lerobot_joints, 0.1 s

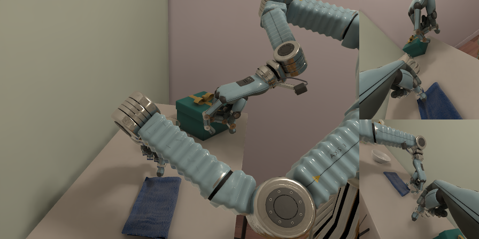R joints 110 35 -91 132 -144 70 -80, 420 151 122, 5 4 -100, 78 62 7, 15, tips 17 61 127, 16 115 127, 7 70 81, -9 63 72, -20 61 62. L joints 36 54 1 86 90 -94 -56, 525 285 57, -4 13 -99, -30 94 14, 15, tips 17 -61 127, 16 -115 127, 7 -70 82, -9 -63 72, -20 -60 63. Torso joints 302. Camera 204 830 513, 40 -79 -46, -89 -45 0
{"right_j1.pos": 109.6, "right_j2.pos": 35.4, "right_j3.pos": -91.0, "right_j4.pos": 132.1, "right_j5.pos": -144.5, "right_j6.pos": 69.8, "right_j7.pos": -79.7, "right_grip.pos": 14, "right_thumb_x.pos": 17.0, "right_thumb_y.pos": 61.2, "right_thumb_z.pos": 127.4, "right_index_x.pos": 16.4, "right_index_y.pos": 115.2, "right_index_z.pos": 127.3, "right_middle_x.pos": 6.7, "right_middle_y.pos": 70.1, "right_middle_z.pos": 81.4, "right_ring_x.pos": -9.5, "right_ring_y.pos": 63.1, "right_ring_z.pos": 71.8, "right_little_x.pos": -20.3, "right_little_y.pos": 60.7, "right_little_z.pos": 62.4, "left_j1.pos": 36.2, "left_j2.pos": 54.5, "left_j3.pos": 1.4, "left_j4.pos": 86.4, "left_j5.pos": 90.2, "left_j6.pos": -94.0, "left_j7.pos": -56.2, "left_grip.pos": 14, "left_thumb_x.pos": 16.8, "left_thumb_y.pos": -61.1, "left_thumb_z.pos": 127.4, "left_index_x.pos": 15.8, "left_index_y.pos": -115.2, "left_index_z.pos": 127.5, "left_middle_x.pos": 6.7, "left_middle_y.pos": -69.9, "left_middle_z.pos": 81.5, "left_ring_x.pos": -9.4, "left_ring_y.pos": -63.0, "left_ring_z.pos": 71.6, "left_little_x.pos": -20.5, "left_little_y.pos": -60.2, "left_little_z.pos": 63.0, "t1.pos": 302.1}

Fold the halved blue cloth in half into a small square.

{"right_j1.pos": 109.6, "right_j2.pos": 35.5, "right_j3.pos": -91.0, "right_j4.pos": 132.1, "right_j5.pos": -144.4, "right_j6.pos": 69.8, "right_j7.pos": -79.7, "right_grip.pos": 12, "right_thumb_x.pos": 16.4, "right_thumb_y.pos": 62.7, "right_thumb_z.pos": 127.3, "right_index_x.pos": 16.5, "right_index_y.pos": 115.6, "right_index_z.pos": 127.5, "right_middle_x.pos": 6.9, "right_middle_y.pos": 69.0, "right_middle_z.pos": 81.4, "right_ring_x.pos": -9.6, "right_ring_y.pos": 63.1, "right_ring_z.pos": 71.5, "right_little_x.pos": -19.7, "right_little_y.pos": 60.8, "right_little_z.pos": 62.7, "left_j1.pos": 35.2, "left_j2.pos": 53.8, "left_j3.pos": 1.1, "left_j4.pos": 85.8, "left_j5.pos": 89.6, "left_j6.pos": -93.1, "left_j7.pos": -57.7, "left_grip.pos": 12, "left_thumb_x.pos": 16.0, "left_thumb_y.pos": -62.0, "left_thumb_z.pos": 127.7, "left_index_x.pos": 15.7, "left_index_y.pos": -115.2, "left_index_z.pos": 127.5, "left_middle_x.pos": 6.9, "left_middle_y.pos": -69.1, "left_middle_z.pos": 82.0, "left_ring_x.pos": -9.9, "left_ring_y.pos": -63.3, "left_ring_z.pos": 70.8, "left_little_x.pos": -19.7, "left_little_y.pos": -60.4, "left_little_z.pos": 63.1, "t1.pos": 302.1}
